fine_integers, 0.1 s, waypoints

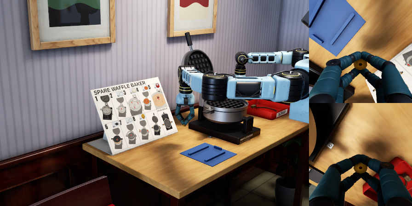R 561 -217 130, 1 0 -100, 65 -76 0, 0, tips 19 -3 130, 19 3 130, -19 4 129, -19 -2 129. L 517 290 125, 1 0 -100, 75 66 1, 0, tips 19 6 130, 19 -5 130, -19 -7 130, -19 4 131. Base. Camera -495 1502 664, 68 -68 -28, -71 -71 1
56069,-21683,13028,-29485,-10786,-141,0,1924,-294,12954,1857,313,12976,-1857,389,12869,-1857,-214,12864,51736,29019,12488,12913,28584,56,0,1874,642,13000,1857,-476,13016,-1857,-651,13044,-1857,447,13092,0,0,0

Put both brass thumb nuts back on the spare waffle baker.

53887,-18652,16870,-25169,-18698,-52,0,1824,674,12457,1857,-1135,12145,-1857,-845,12206,-1857,1058,12127,51060,22527,16294,6705,30710,25,0,1859,-359,12554,1857,1202,12129,-1857,995,12195,-1857,-1415,12002,14,-30,-6
